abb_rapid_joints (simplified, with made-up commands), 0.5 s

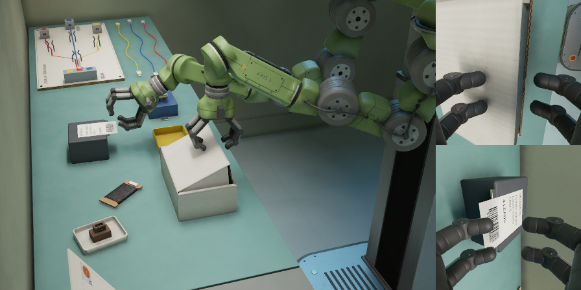R joints 8 11 49 52 21 -63 13, 781 -278 109, 84 -6 -53, 53 -3 85, 29, tips 18 -22 131, 18 22 131, -18 22 131, -18 -22 130. L joints -24 16 81 20 58 -148 82, 553 -9 127, 7 0 -100, -100 2 -7, 49, tips 18 33 133, 18 -31 132, -18 -31 133, -18 34 134. Torso joints 597. Base. Camera 901 1200 891, -24 -82 -52, -96 29 0
T_ROB_R: MoveAbsJ [7.5,10.7,49.1,52.1,20.8,-63.3,12.9], v10, fine, tool0;
T_ROB_R: g_MoveTo 28.5;
T_ROB_R: Set_thumb [18.5,-22.3,130.8];
T_ROB_R: Set_index [18.4,22.2,130.8];
T_ROB_R: Set_middle [-18.4,21.8,130.7];
T_ROB_R: Set_ring [-18.4,-21.9,130.4];
T_ROB_L: MoveAbsJ [-24.3,15.5,81.2,19.6,58.2,-147.6,82.1], v10, fine, tool0;
T_ROB_L: g_MoveTo 48.7;
T_ROB_L: Set_thumb [17.9,33.5,133.1];
T_ROB_L: Set_index [18.4,-31.2,132.1];
T_ROB_L: Set_middle [-18.4,-31.5,132.8];
T_ROB_L: Set_ring [-18.4,33.5,133.9];
Set_torso [596.6];
Set_base [0.0,0.0,0.0];

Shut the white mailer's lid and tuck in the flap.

T_ROB_R: MoveAbsJ [7.5,10.8,48.5,52.4,20.7,-63.0,12.8], v10, fine, tool0;
T_ROB_R: g_MoveTo 28.2;
T_ROB_R: Set_index [18.4,21.5,130.7];
T_ROB_R: Set_middle [-18.4,21.4,130.9];
T_ROB_R: Set_ring [-18.4,-21.4,131.1];
T_ROB_L: MoveAbsJ [-24.4,15.1,82.4,18.3,57.3,-146.4,81.3], v20, fine, tool0;
T_ROB_L: g_MoveTo 58.4;
T_ROB_L: Set_thumb [17.9,37.4,137.3];
T_ROB_L: Set_index [18.4,-37.1,136.8];
T_ROB_L: Set_middle [-18.4,-36.7,136.9];
T_ROB_L: Set_ring [-18.4,37.2,137.5];
Set_torso [598.8];
Set_base [-0.1,0.1,0.0];
